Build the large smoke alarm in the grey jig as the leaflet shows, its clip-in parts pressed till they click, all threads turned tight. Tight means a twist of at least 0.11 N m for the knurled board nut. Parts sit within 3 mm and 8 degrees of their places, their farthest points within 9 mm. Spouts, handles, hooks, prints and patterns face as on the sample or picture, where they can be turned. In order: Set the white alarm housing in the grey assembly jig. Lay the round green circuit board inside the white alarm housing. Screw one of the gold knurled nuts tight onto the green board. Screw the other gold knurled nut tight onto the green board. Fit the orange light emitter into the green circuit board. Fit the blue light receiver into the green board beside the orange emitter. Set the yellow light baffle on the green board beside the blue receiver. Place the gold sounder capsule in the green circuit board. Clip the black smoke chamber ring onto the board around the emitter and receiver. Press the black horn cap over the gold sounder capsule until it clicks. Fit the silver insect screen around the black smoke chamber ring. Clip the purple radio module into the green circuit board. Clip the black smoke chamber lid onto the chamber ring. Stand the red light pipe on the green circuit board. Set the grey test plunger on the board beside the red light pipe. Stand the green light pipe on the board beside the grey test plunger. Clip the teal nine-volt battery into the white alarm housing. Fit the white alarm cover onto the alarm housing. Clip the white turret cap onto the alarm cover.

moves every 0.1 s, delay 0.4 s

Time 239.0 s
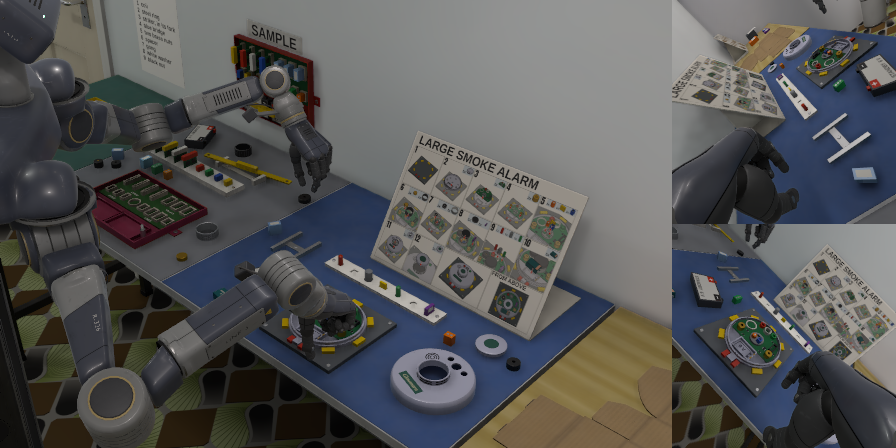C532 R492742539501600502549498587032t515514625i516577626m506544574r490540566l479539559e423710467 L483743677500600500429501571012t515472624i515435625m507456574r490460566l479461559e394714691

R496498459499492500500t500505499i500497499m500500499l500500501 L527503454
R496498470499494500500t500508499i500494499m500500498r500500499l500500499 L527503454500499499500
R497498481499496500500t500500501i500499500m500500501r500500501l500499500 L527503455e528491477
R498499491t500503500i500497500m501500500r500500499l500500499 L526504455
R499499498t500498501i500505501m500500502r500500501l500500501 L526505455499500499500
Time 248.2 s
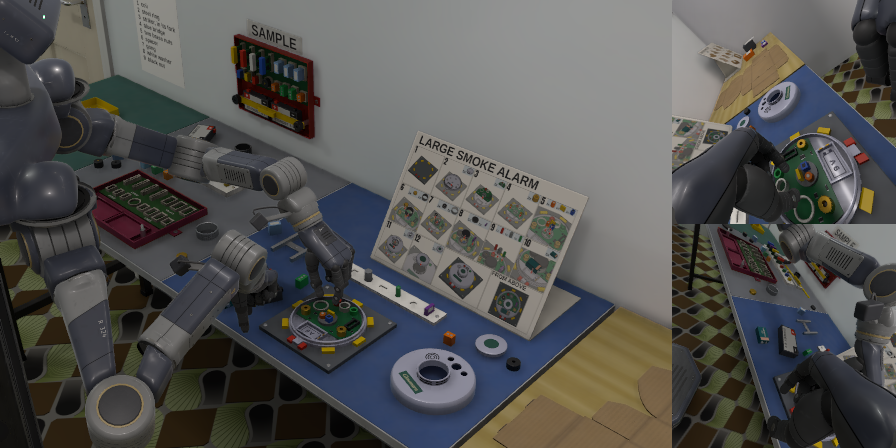C532 R457744563499600501503499600019t515523624i515570626m506543575r490540566l478539560e426716471 L494751590502600495421505562013t516473625i515434626m507456568r490459561l479460555e420719665

R475502545501495500500 L482500549501488500500e466509518
R475502545501495500500 L481499548500488500500m500501502r500500501e465508515
R475502545501495500500 L481499548500488501500e466508512
R475502545501495500500 L482500548501488501500e467507510
R475503545501495500500 L482500548501488501500e467506508
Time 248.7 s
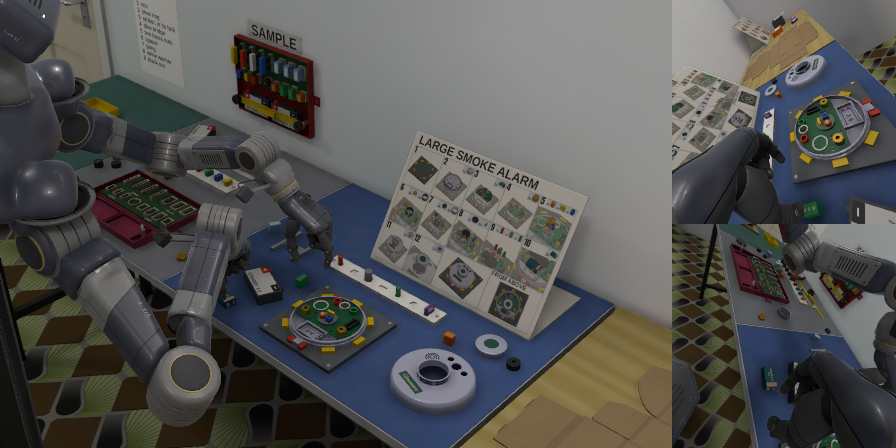C532 R443745589500600501493499600019t515523624i515570626m506543575r490540566l478539560e445717488 L484749616503600496410504543036t515487624i514418625m506455572r490460565l478461559e404724679

R475503545501495500500 L482500548501488500500e467505506
R474502545501495500500 L482500548501488500500e468504504
R475503544501495499500 L481500548500488501500e471503502
R476505543501495499500 L481499548500488501500e473502501
R478511539501495500500 L482499548501488500500e475502501
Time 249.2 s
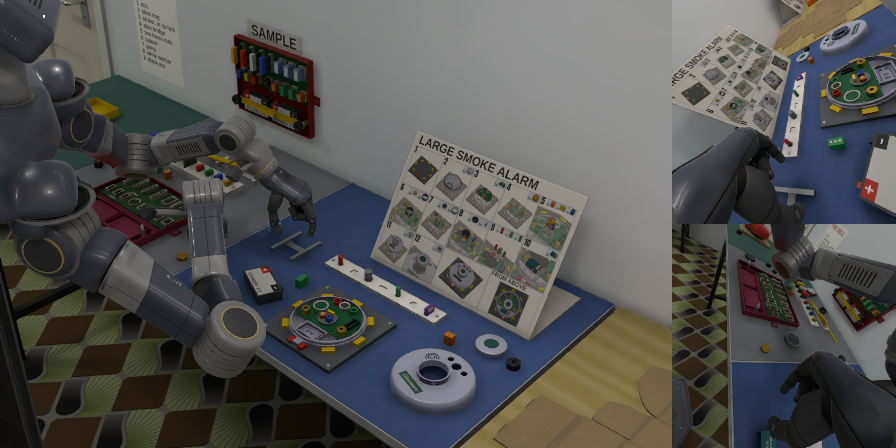C532 R430747614499600502484498599019t515523624i515570626m506543575r490540566l478539560e458717516 L475749643503600497402504521036t515488624i514418625m506457574r490460566l479461560e384728685

R482515531501496500500 L483499547501488500500e478501500
R489517518 L482499547500488501500e480500500
R495515506501499500500 L482499547500488501500e482498500
R499509500 L482499547501488500500e483498500
L482499547501488500500e485497501
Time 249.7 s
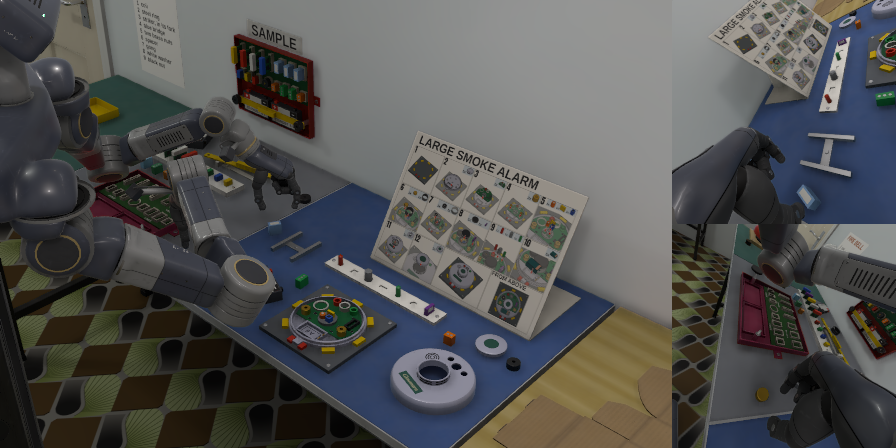C532 R417750638499600502474498597019t515523624i515570626m506543575r490540566l478539560e458715543 L465749670504600498400504498036t515488624i514418625m506457574r490460566l479461560e367731686

L482499547501488500500
L482499548501488500500
L482500548500488501500
L482499547500488501500e494492505
L482499547501488500500e494491506
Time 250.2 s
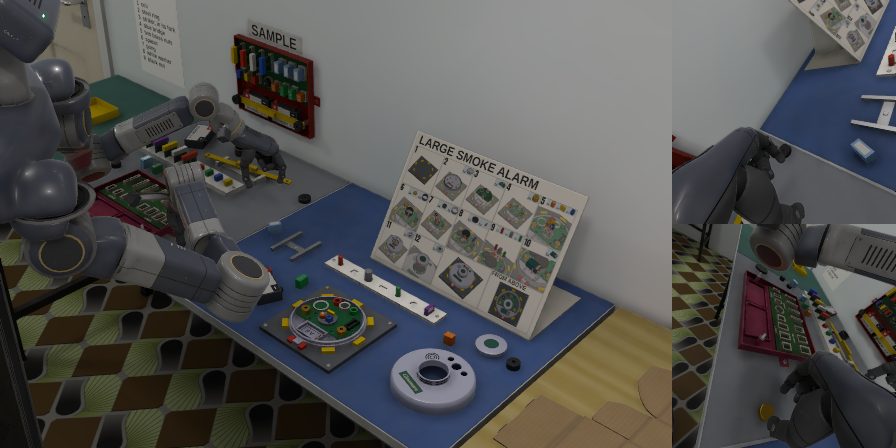C532 R414756643499600503472497596019t515523624i515570626m506543575r490540566l478539560e456718547 L455749697503600499403503475036t515488624i514418625m506457574r490460566l479461560e357730686

L482499547501488500500e496492506
L482499547501488500500e499491507
L482499548501488500500e501490508
L482500548501488500500e503489508
L482501546500488501500e505489508
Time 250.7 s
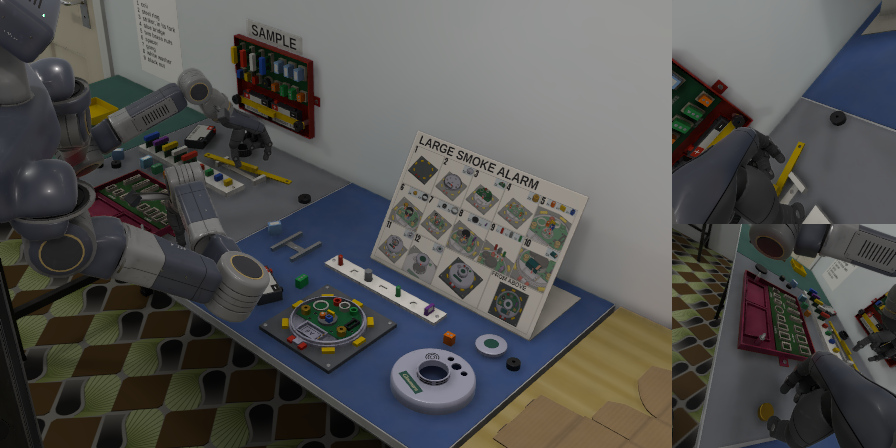C532 R414756643499600503472497596019t515523624i515570626m506543575r490540566l478539560e456718547 L446749724503600500411502454036t515488624i514418625m506457574r490460566l479461560e353727687

L484505542501489500500e506491508
L486510536501490500500
L491512523501494500500
L496512510501497500500
L498508501
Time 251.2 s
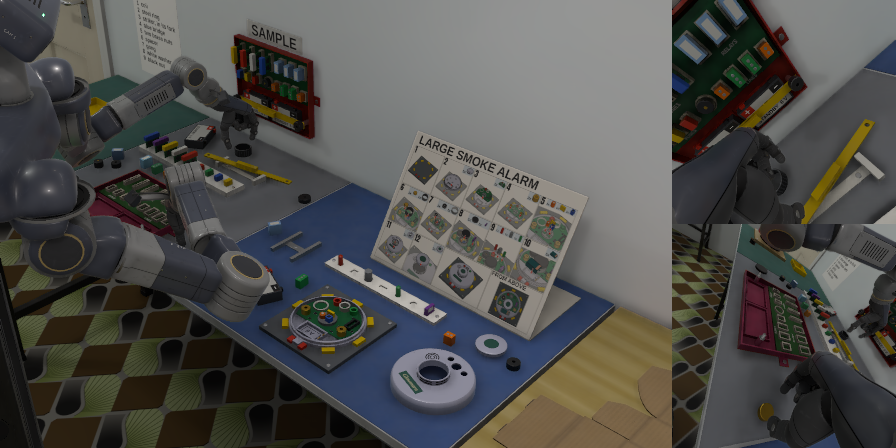C532 R414756643499600503472497596019t515523624i515570626m506543575r490540566l478539560e456718547 L436750751502600500424502435036t515488624i514418625m506457574r490460566l479461560e353721692

L499502498
hold
hold
hold
hold
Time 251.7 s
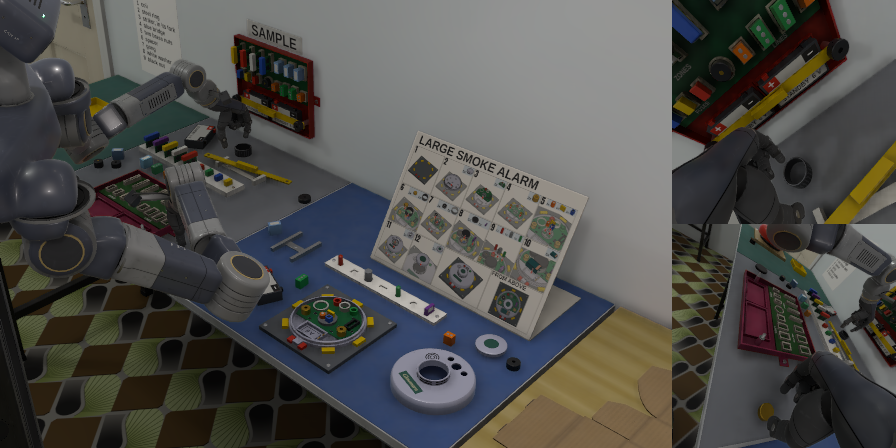C532 R414756643499600503472497596019t515523624i515570626m506543575r490540566l478539560e456718547 L432756762502600501431502428036t515488624i514418625m506457574r490460566l479461560e355721692

R500500498 L500499497
hold
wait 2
R499505498
R499511497
R499514498
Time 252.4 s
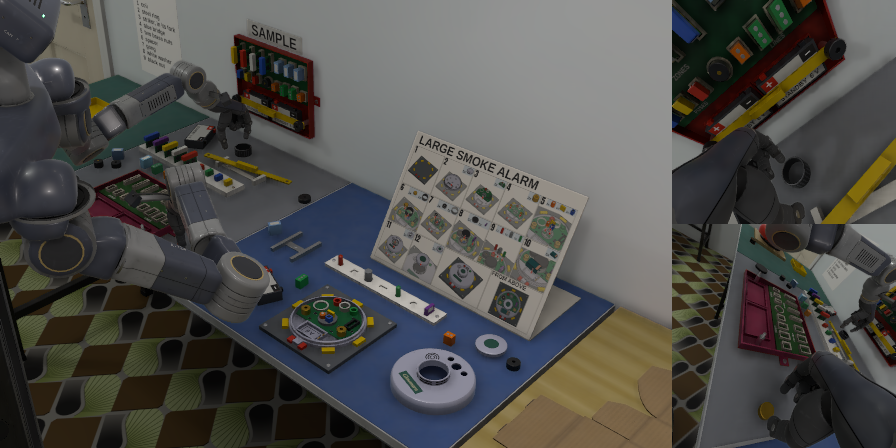C532 R415757643499600503472497596019t515523624i515570626m506543575r490540566l478539560e456718547 L432756761502600501431502428036t515488624i514418625m506457574r490460566l479461560e355721692

R499513499
R499512499
R500510498
R500505498
hold
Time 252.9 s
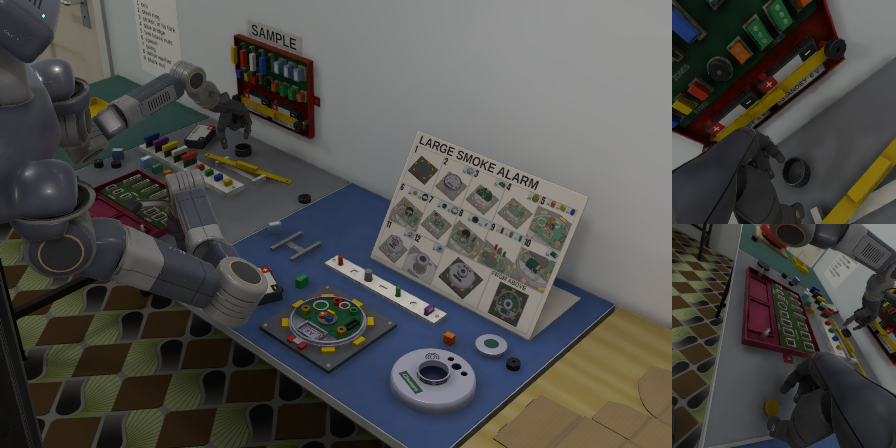C532 R414761643499600503472497596019t515523624i515570626m506543575r490540566l478539560e455720546 L432756761502600501431502428036t515488624i514418625m506457574r490460566l479461560e355721692

Rt500504500i500495500 L500499499
Rt500511500i501489500
Rt500504500i501495499m500500499r500500499
R499502500t500511498i501491498m500500497r500500497l501500498
Rt501517495i502487495
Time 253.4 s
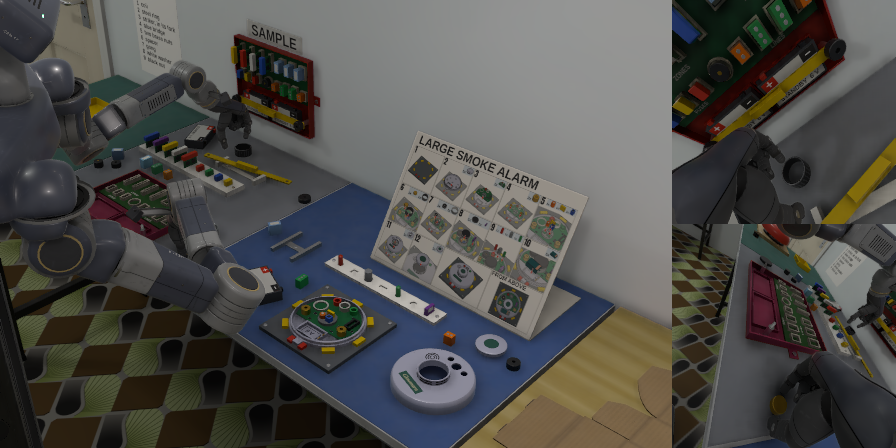C532 R414764642499600503472497596018t515524624i515570626m506543575r490540566l478539560e454722545 L432756761502600501431502428036t515488624i514418625m506457574r490460566l479461560e355721692

Rm500500497r500500497l501501497
R499501500m500500497r500500497l501500497
R499498499m500500497r500500497
R500494499m500500497r500500497l500500498
R500491500i502488496m500500497r500500497l500500498
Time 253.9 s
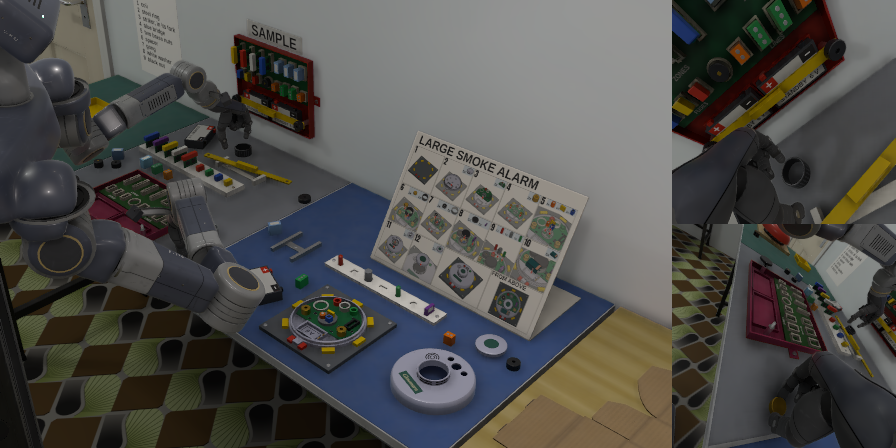C532 R414764642499600502472498596009t515528624i516560624m506544572r490540564l479539558e454722545 L432756761502600501431502428036t515488624i514418625m506457574r490460566l479461560e355721692

R499491499m500500497l500500498e503493503 L499498498
Rm500500497r500501497l500501498
hold
Rm500500497l500501498
hold
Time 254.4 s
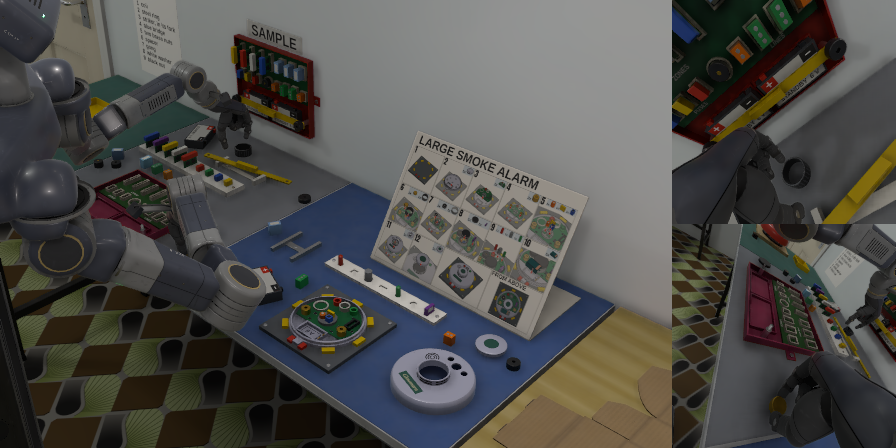C532 R415762643499600503472497596008t515529624i516561625m506544568r490540559l479540554e454721545 L432756762502600501431502428036t515488624i514418625m506457574r490460566l479461560e355721692

R500498499t502514496m500501498r500501499l500501499
R499492499
R500485498
R506478495500502500500r499502499
R514473490500504500500
R526477482500507500500
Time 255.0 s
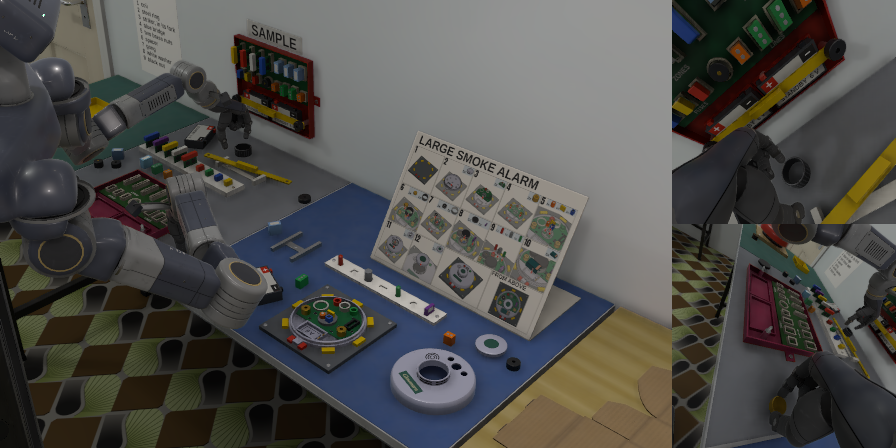C532 R414761642499600503472497596008t515529624i516561625m506544563r490541557l478541551e455720546 L432756761502600501431502428036t515488624i514418625m506457574r490460566l479461560e355721692

R536486475500509500500e509494470
R541493472499511500500
R542498471499512500500
R542500472500511500500
R542500472500511499500
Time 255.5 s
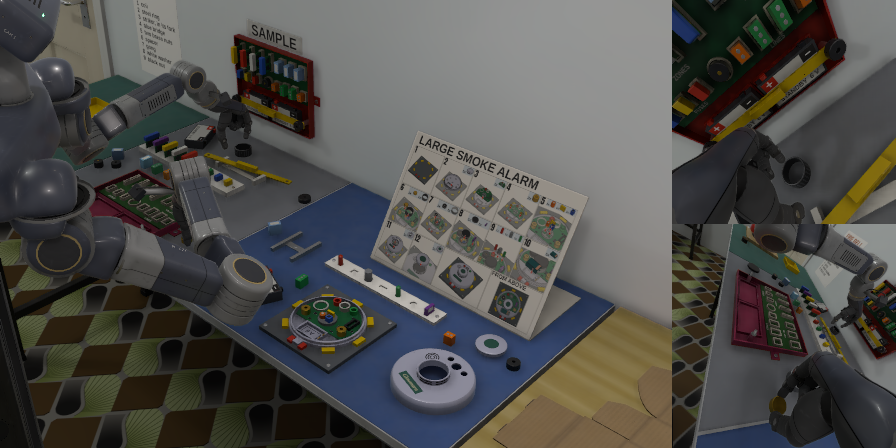C532 R421750638499600503478497598009t515529624i516561625m506545563r490543556l478542551e458716541 L432756761502600501431502428036t515488624i514418625m506457574r490460566l479461560e355721692

R543499472499511499500
R542499472499511500500e496498471
R542500472499512500500e496496472
R543500471499512499500
R543500471500511499500
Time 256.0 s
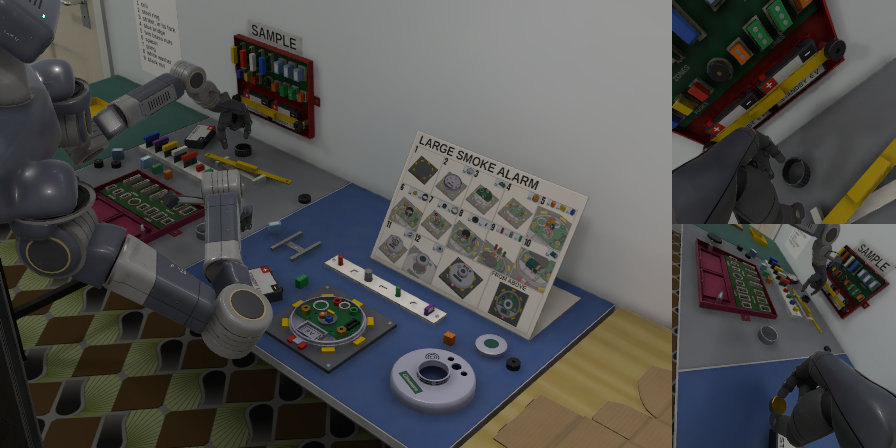C532 R444749623500600503499497600009t515529624i516561625m506545563r490543556l478542551e459717521 L432756761502600501431502428036t515488624i514418625m506457574r490460566l479461560e355721692

R542500472500511500500
R542501472500512500500
R541502473499511499500e496497485
R536508476499510499500e496498488
R528513480500508500500
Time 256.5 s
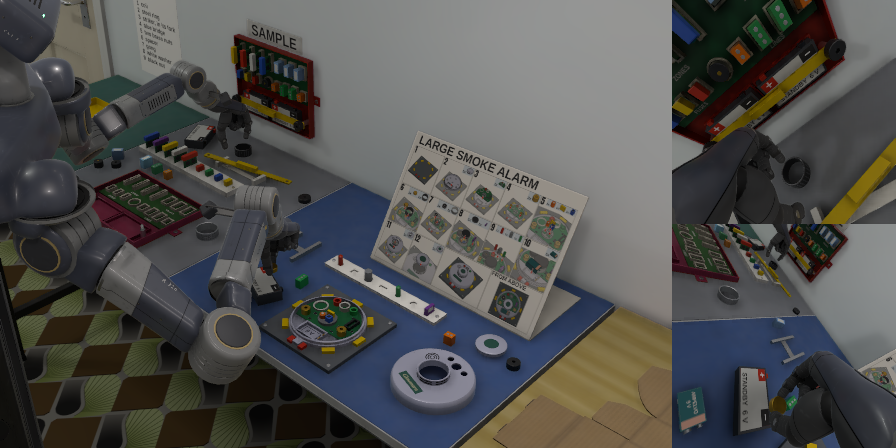C532 R468749608501600502521498598009t515529624i516561625m506545563r490543556l478542551e455717506 L432756761502600501431502428036t515488624i514418625m506457574r490460566l479461560e355721692

R515516488500504500500
R505515496
R500509499
hold
Rt503514496
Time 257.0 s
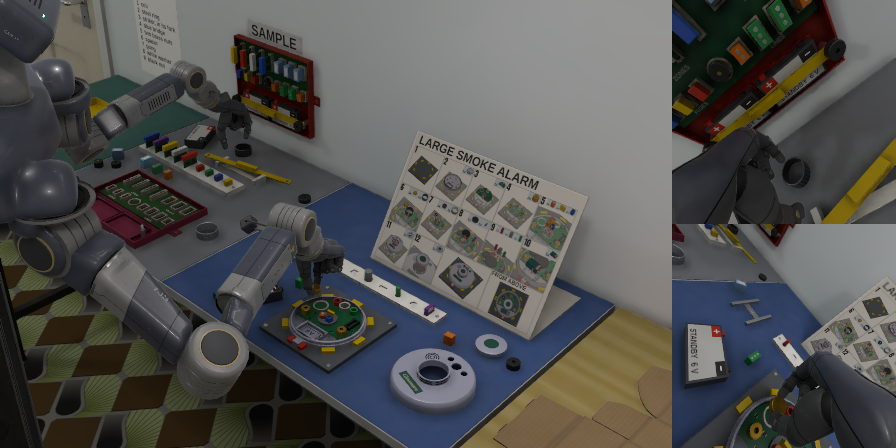C532 R489752595501600501539499592009t515529624i516561625m506545563r490543556l478542551e452717499 L432756761502600501431502428036t515488624i514418625m506457574r490460566l479461560e355721692

hold
R499500499
R499503500
R499506500500500501500
R499507499
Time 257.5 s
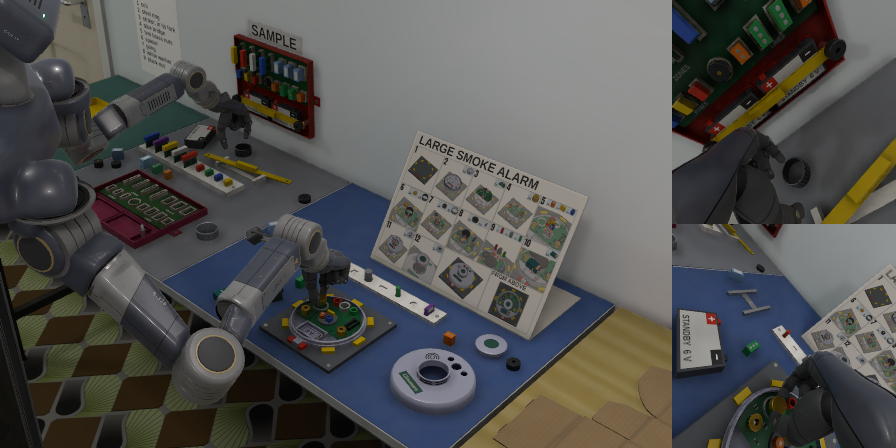C532 R490757594501600500540499592009t515529624i516561625m506545563r490543556l478542551e450719499 L432756761502600501431502428036t515488624i514418625m506457574r490460566l479461560e355721692

R499506499
hold
hold
hold
Rt501511497i501491497 L504502503
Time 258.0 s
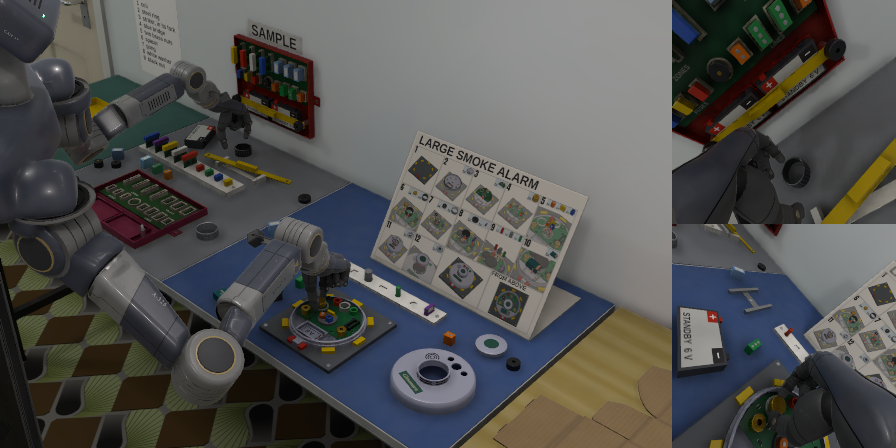C532 R490759594500600500540499592009t516529624i516561625m506545563r490543556l478542551e450720499 L432756761502600501431502428036t515488624i514418625m506457574r490460566l479461560e355721692

Rt500504499i500497499 L508506507
Rt500499500i500501500 L509509508
Rt500498500i500502500 L507510507500500501500
R499501499t500497500i500503500 L504510504
L501509500
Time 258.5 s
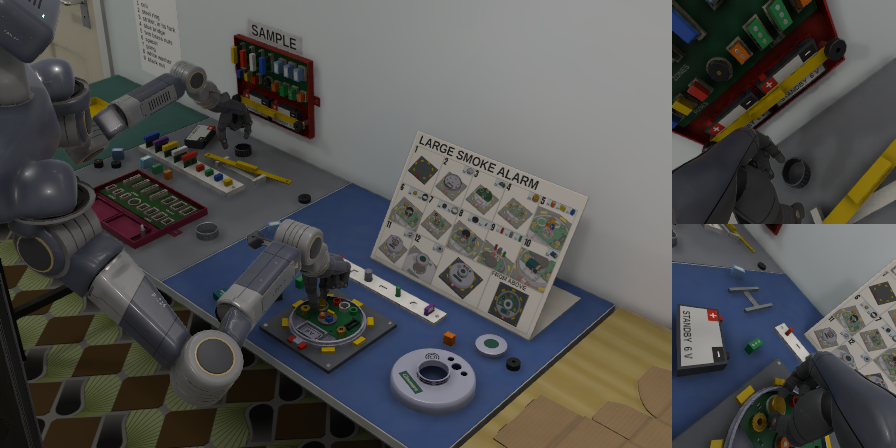C532 R490759594501600501540499592009t516529624i516561625m506545563r490543556l478542551e450720499 L433756762502600501431502428036t515488624i514418625m506457574r490460566l479461560e356721692

hold
Rt501499500
Ri501502501 L499499499
Lt500496500i500505500
Lt500488500i500512500
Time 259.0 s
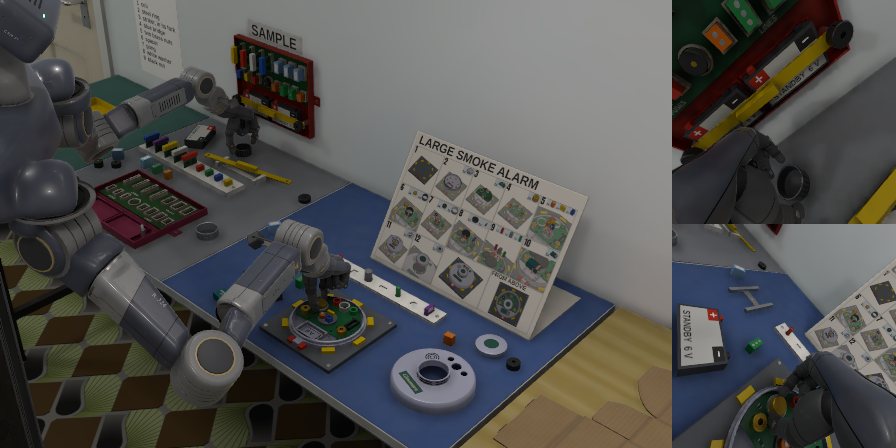C532 R490760594500600500540499592013t516526624i516564624m506545563r490543556l478542551e450720499 L436762765501600501431501428036t515488624i514418625m506457574r490460566l479461560e360720693

Ri500503500
Lt501498500i501502500l500500499
Lt501496499i502505499m500500497r500500497l500500498
Ll500500497
Lt500493499i500507499m500500497r500500497
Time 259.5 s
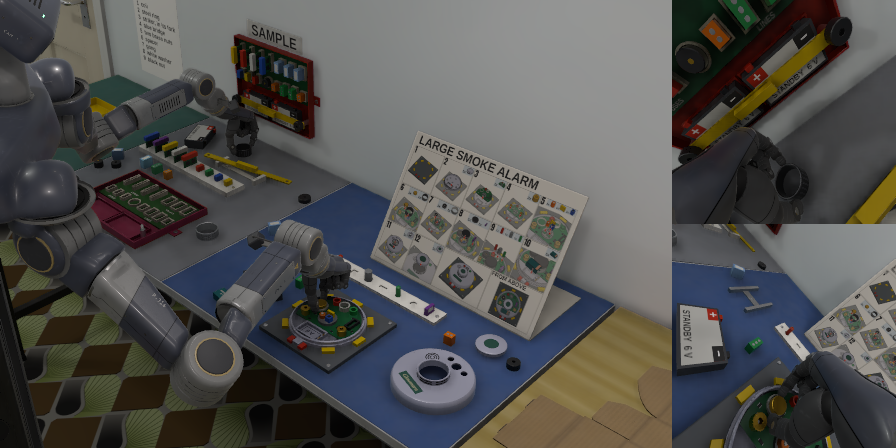C532 R490760594500600501540499592014t517526624i517564625m506545563r490543556l478542551e450720499 L436762765501600501431502428026t515482624i514425625m506457574r490460566l479461560e360721693

Ri500503501 L499496499m500500497r500500497l501499497
R499499499i499504501 L499492499m500500497r500500497
R499493499 L500490499m500500497r500500497l501499498
R500485498i499504501 L500491499m500500497r500500497l500500498
R502478491i500501500m500499502r500499502l500499501
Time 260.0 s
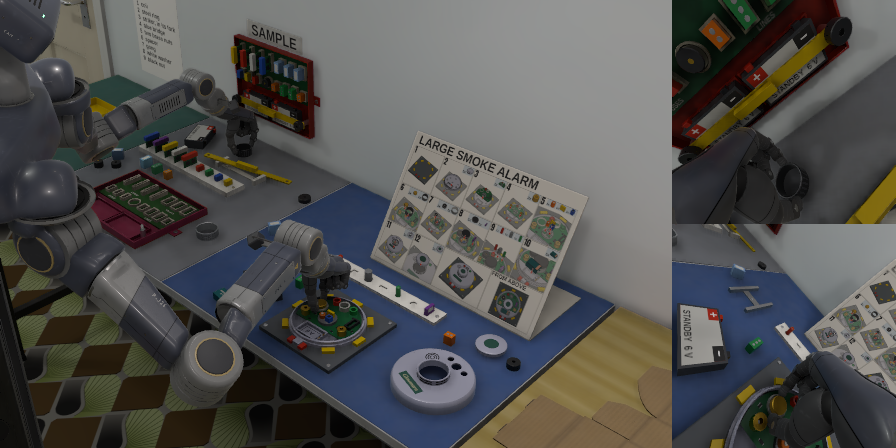C532 R490760594500600500540499592014t517526624i517564624m506545563r490543556l478542551e450720499 L436762765501600501431502428025t515481624i515426625m506457571r490460563l479461557e360721693

R503474481t498503500i499498500m500499511r500497510l501497508e502486487 L499497499m500500497r500499498l500499498
R506479466500499500500t498504500i499497500
R509486453500498500500i499497500
R510491448500498500500t500503500i500496500l500500502
R510494448500498501500t500501500i500498500e481498474 Lm500499500r500499499
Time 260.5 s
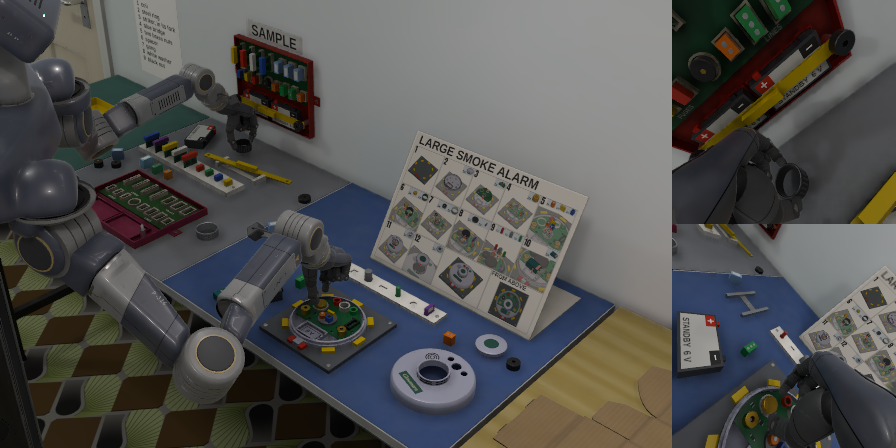C532 R491753592500600500540500592016t517526624i516568625m506544564r490542557l478541552e451718498 L436759765501600501431502428025t515481624i515426625m506457567r490460559l479460554e360720694

R509496449500498501500t501505499i501494499m500500498r500500498l500501499e481497477
R510496448500498500500t500499500i500499500m500500501r500500501l501500500e482497480
R510496448500498500500t500503499i500496499m500500499r500500499l501500499e483497482
R510495448499498500500t500499501i500501501m500500502r500500501l501500501e486496485
R510495449499498500500t500502500i500498500m499500500e488494487
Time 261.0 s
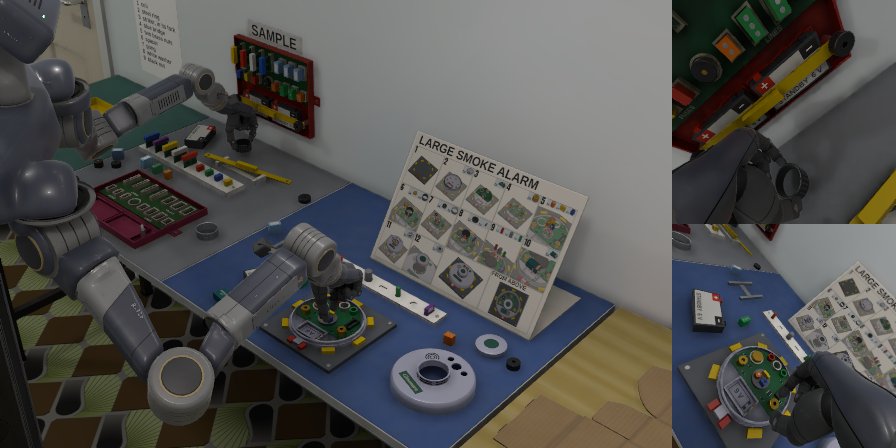C532 R496747567500600501537499593009t515530624i515564625m507544574r490540566l478539559e443715484 L436759765501600501431502428025t515481624i515426625m506456565r490459558l479459553e360720694

R510495449500498500500t501505499i501495499m500500497r500501498l500501498e490494489
R509496448500498500500t500500501i500501500m500500501r500500501l500500501e492493490
R510495448500498500500t500498501l500500501e495491492
R510495449500498500500m500500502e498490493
R509496449500498500500e500489494
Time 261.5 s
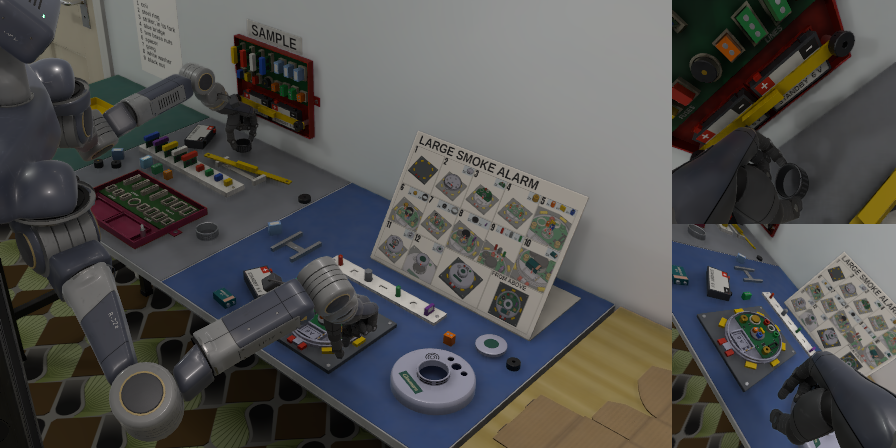C532 R502744539500600500533500594005t515532624i516561625m506544574r490540565l479539559e433714474 L436759765501600501431502428026t515481624i515426625m506456565r490458557l479459552e360720694

R509496449499498500500e502487495
R510495449499498500500
R509495452500498500500
R508496457500498500500
R506497468
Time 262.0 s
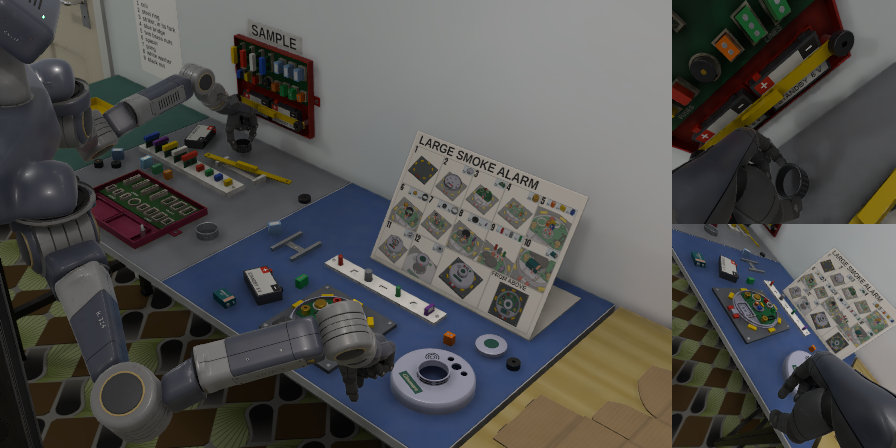C532 R507742511500600501530499595007t515531625i516562625m506544574r490540566l479539560e430709470 L436759765501600501431502428026t515481624i515426625m506456565r490458557l479459552e360720694

R504498480499499500500
R501499490
hold
hold
hold
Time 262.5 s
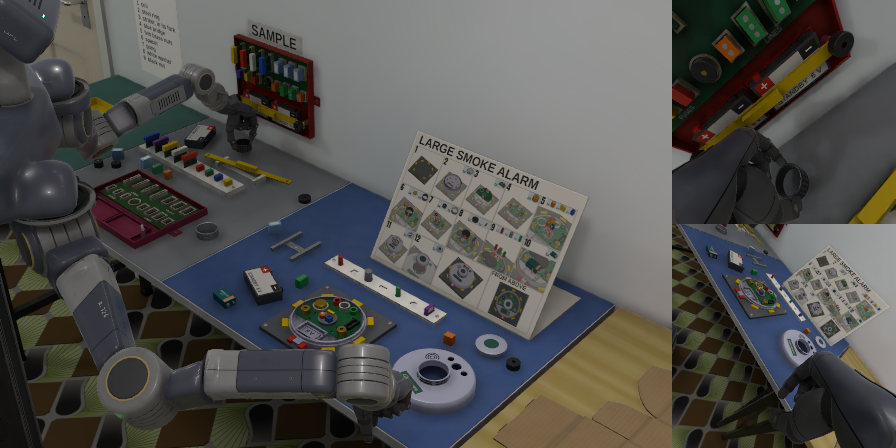C532 R512740489500600501527499596007t515531625i516562625m506544574r490540566l479539560e433703469 L436759765501600501431502428026t515481624i515426625m506456565r490458557l479459552e360720694

hold
hold
L499500501
R499500501
L499499500
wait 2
L498493498
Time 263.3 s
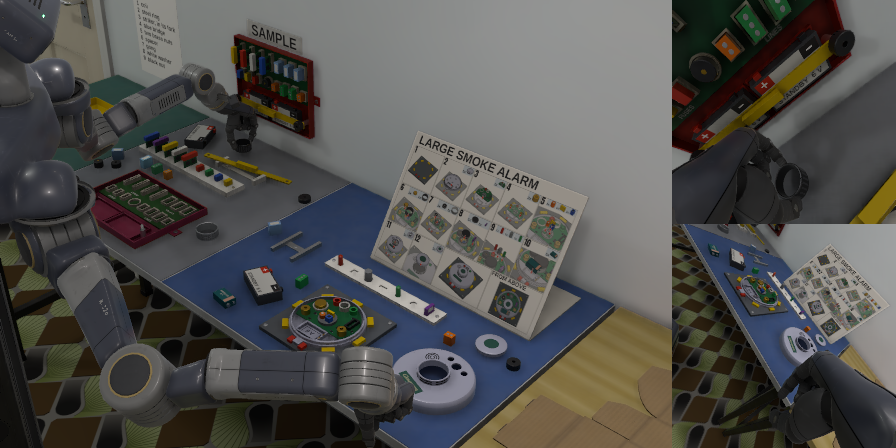C532 R512740487500600500526500596007t515531625i516562625m506544574r490540566l479539560e434701469 L436759765501600501431502428026t515481624i515426625m506456565r490458557l479459552e360719694

L497485495
L496476484e488496501
L497473472500501500500
L503479460
R499499499 L510488452499501500500
L515494450499502500500e498511492
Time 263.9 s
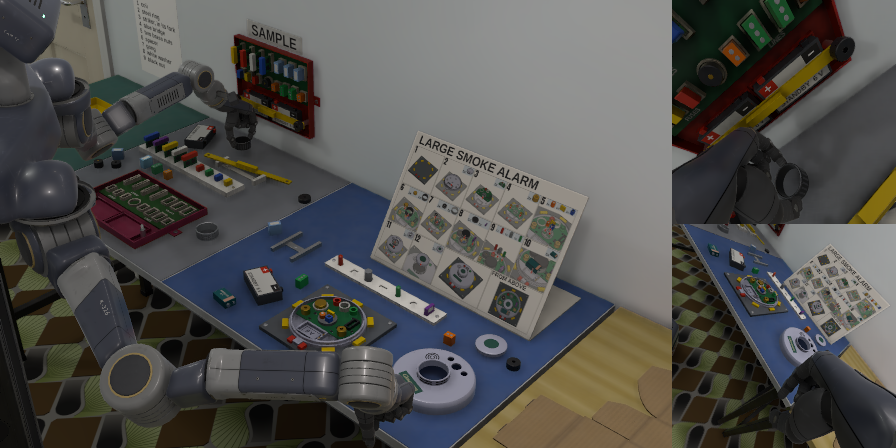C532 R512740488500600500526500596007t515531625i516562625m506544574r490540566l479539560e434702469 L436756764501600501431502428026t515481624i515426625m506456565r490458557l479459552e359719694

L516498450e500510493
L516500450499501500500e503510493
L516500450499502500500e507510494
L516499450e509509495
L516499451500502500500e512508496
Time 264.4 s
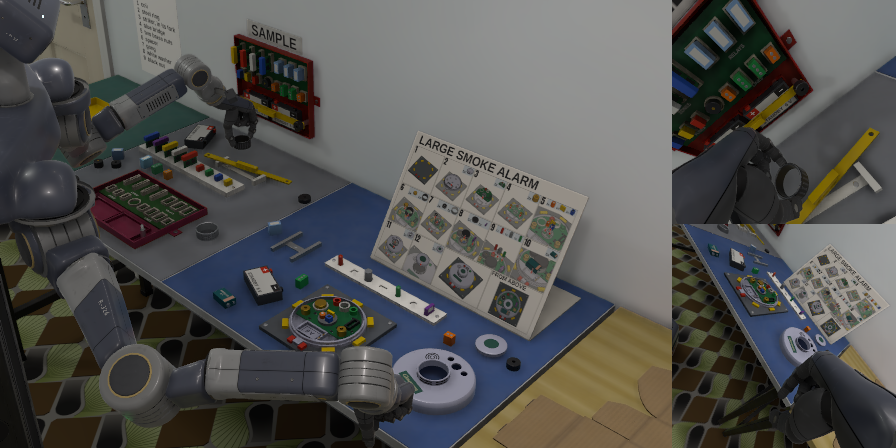C532 R512740487500600500526500596007t515531625i516562625m506544574r490540566l479539560e434701469 L439747743501600502429502429026t515481624i515426625m506456565r490458557l479459552e354723691

L517500451e515507497
L517500450e517506497
L516499451499502500500e520504498
L516500451e522503498
L516500451e526502498
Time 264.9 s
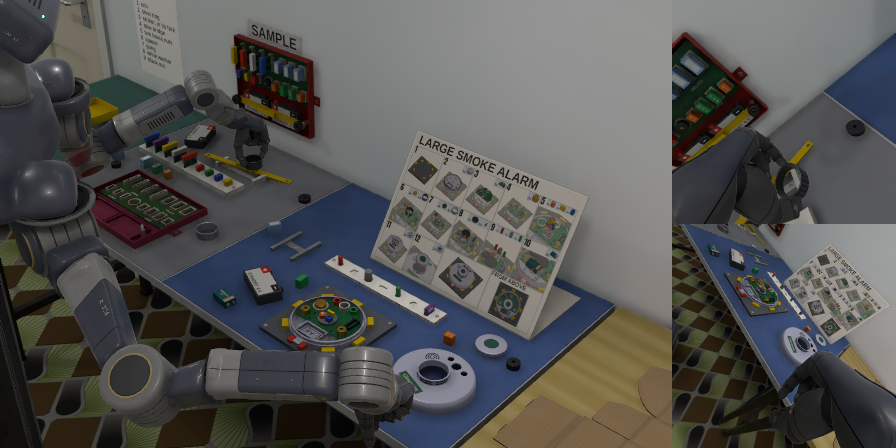C532 R512740487500600500526500596007t515531625i516562625m506544574r490540566l479539560e434702469 L448747716501600501428502431026t515481624i515426625m506456565r490458557l479459552e357728687

L516499451500502500500e529501498
L516499451e532500497
L516500451500502500500e534499495
L516500451e536498493
L516499451499501500500e538497490
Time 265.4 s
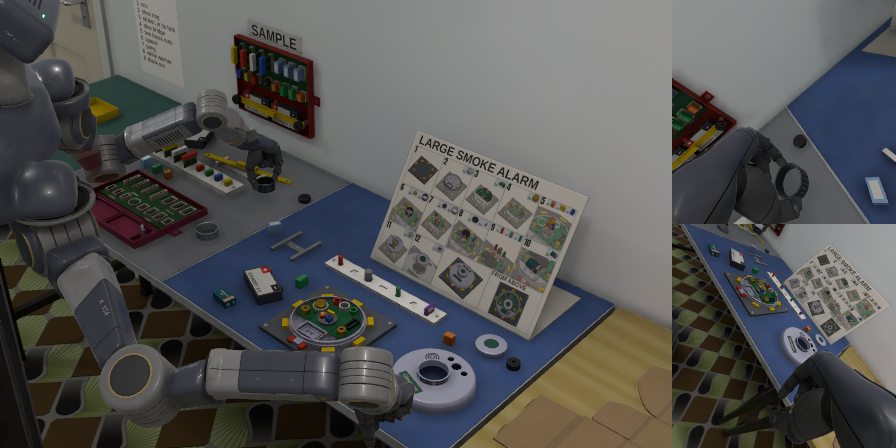C532 R512740487500600500526500596007t515531625i516562625m506544574r490540566l479539560e434701469 L458747688501600501426502433026t515481624i515426625m506456565r490458557l479459552e368731686

L516499451499502500500e540496487
L516500451e540495485
L516500451500501500500
L515499451500502500500
L515499451
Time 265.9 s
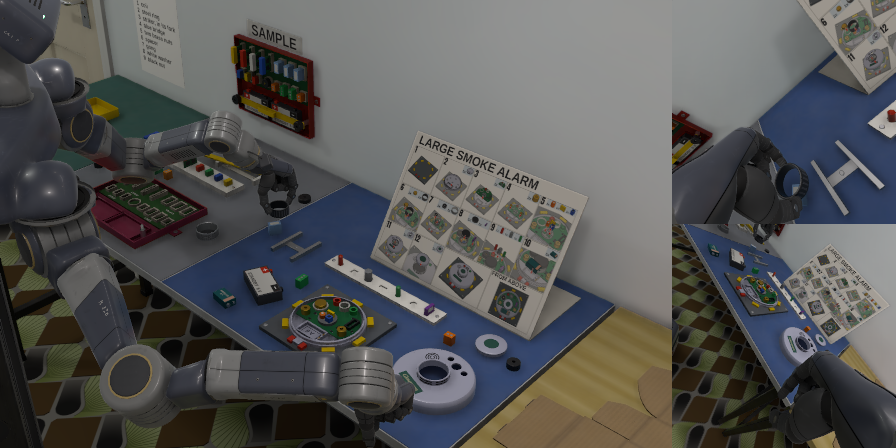C532 R512740487500600500526500596007t515531625i516562625m506544574r490540566l479539560e434701469 L467747661501600501424502435026t515481624i515426625m506456565r490458557l479459552e387730683

L516499452e536490473
L516500451499502500500e534488472
L516499451e532489469
L515499452e529490465
L515499452500502499500e526489463
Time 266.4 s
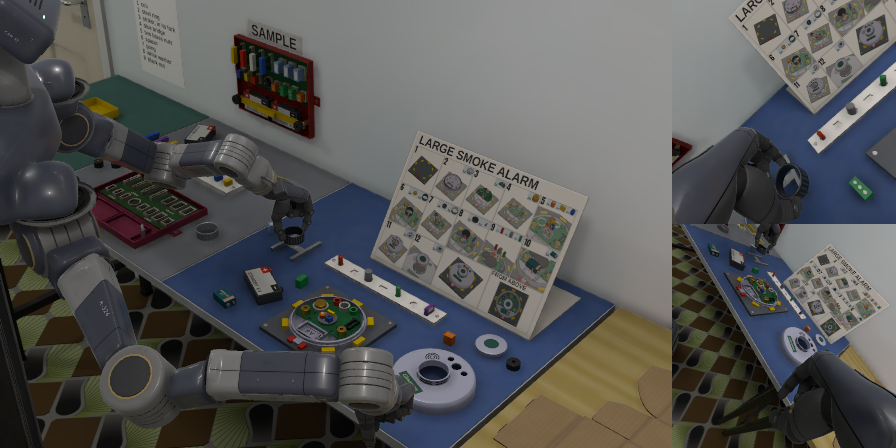C532 R512740487500600500526500596007t515531625i516562625m506544574r490540566l479539560e434702469 L476746634501600501422501437026t515481624i515426625m506456565r490458557l479459552e408727671

L516500451e523487462
L516501452500502500500e521487460
L515503455e516488461
L512506460499501499500e511490465
L508509474499501499500
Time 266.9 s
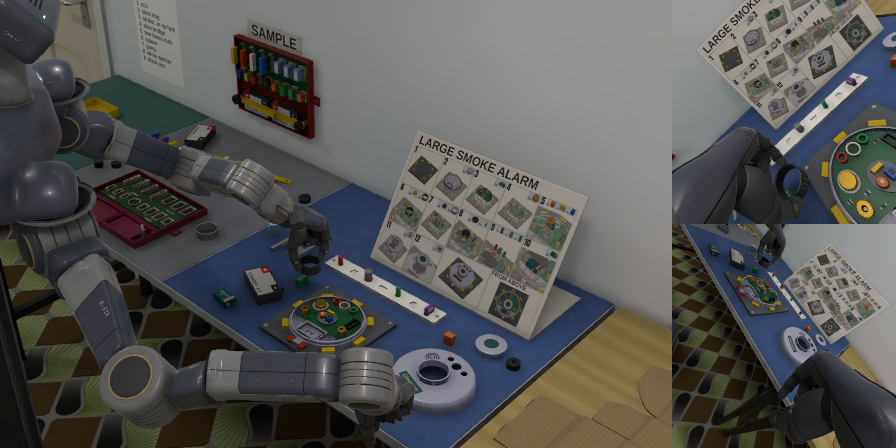C532 R512740487500600500526500596007t515531625i516562625m506544574r490540566l479539560e434702469 L486746607501600501421501439026t515481624i515426625m506456565r490458557l479459552e425721653

L503511488
L500507496
hold
hold
hold
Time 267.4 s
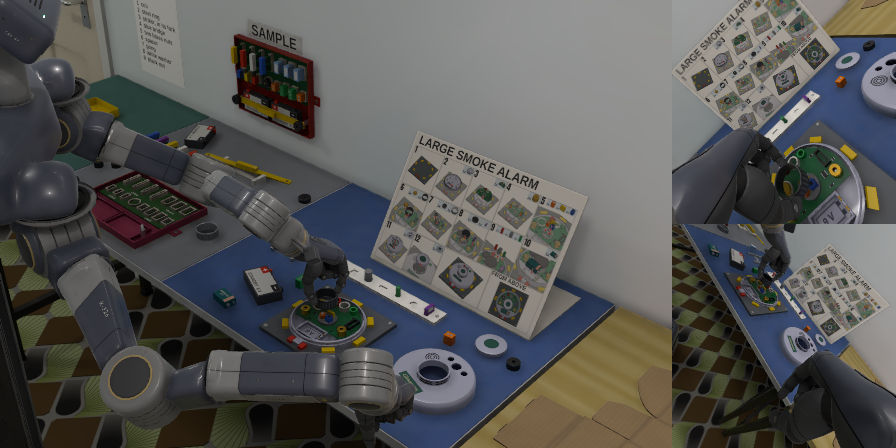C532 R512740487500600500526500596007t515531625i516562625m506544574r490540566l479539560e434701469 L494749584501600501419501441026t515481624i515426625m506456565r490458557l479459552e432716635

hold
hold
L499499502
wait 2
L498500501
hold
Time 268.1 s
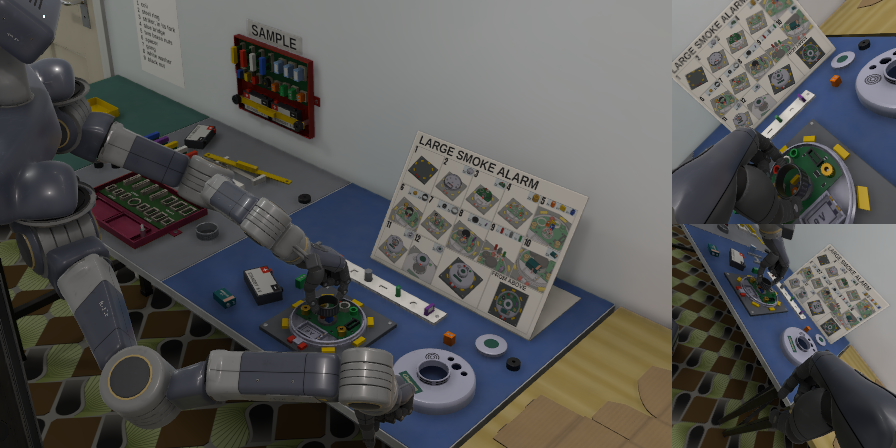C532 R512740487500600500526500596007t515531625i516562625m506544574r490540566l479539560e434701469 L494751583501600500419501441026t515481624i515426625m506456565r490458557l479459552e432716634

hold
L499502501
L498505501
L498507501
L499507501
L499508501
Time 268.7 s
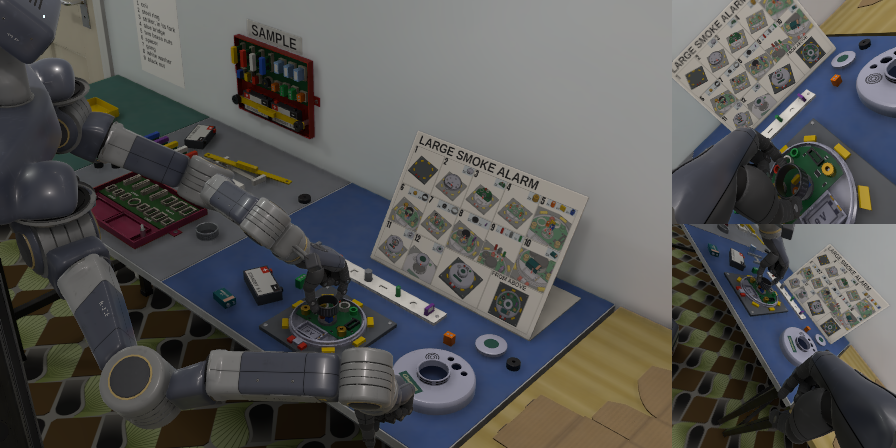C532 R512740487500600500526500596007t515531625i516562625m506544574r490540566l479539560e434701469 L494752583501600500419501441026t515481624i515426625m506456565r490458557l479459552e432716634

L498508500
L498507500
L499505501
hold
L499501501
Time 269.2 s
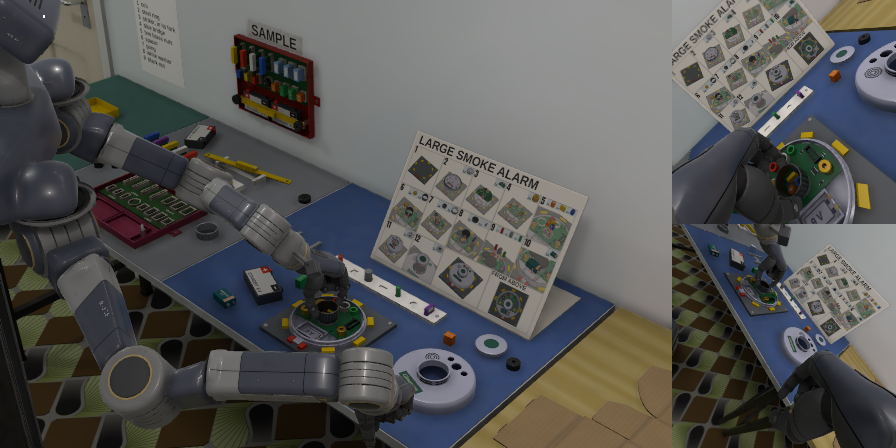C532 R512740487500600500526500596007t515531625i516562625m506544574r490540566l479539560e434701469 L494755583501600500419501441026t515481624i515426625m506456565r490458557l479459552e431718634

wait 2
Lt500495500i501505500
L499500501t500498500i500502500
Lt500501500i500499500
Lt500502500i500498500
L498500501t500503500i500497500
hold
Lm500500501r500500501l500500501
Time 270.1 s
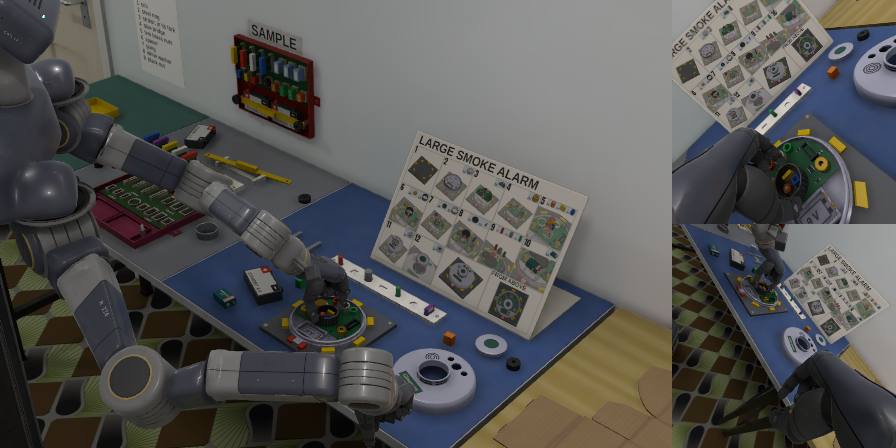C532 R512740487500600500526500596007t515531625i516562625m506544574r490540566l479539560e434701469 L494758583501600500419501441026t515482624i515426625m506456565r490458557l479459552e430719634

Li500499500m500501505r500502503l500501504
L499498500i500499500m500500506r500501506l500501503
L499495500m500500506l500501503
L499492501501500499500m500500505r500500504l500500503
L498491501l500500502
L498491500r500500502l500500502
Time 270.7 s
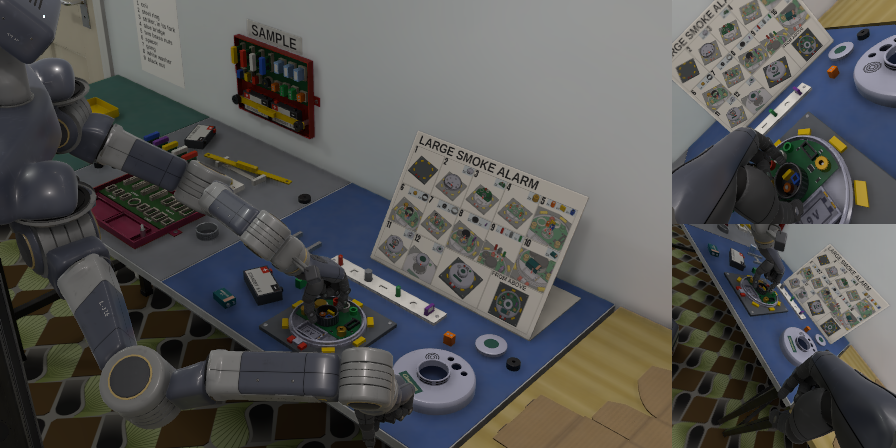C532 R512740487500600500526500596007t515531625i516562625m506544574r490540566l479539560e434701469 L493758583501600500419501441031t515485624i515423625m506456568r491460559l479460555e430719634

Lm500500501
hold
L498499501i500499500r500500501l501500501
Lt500495500i500505500l501501501
hold
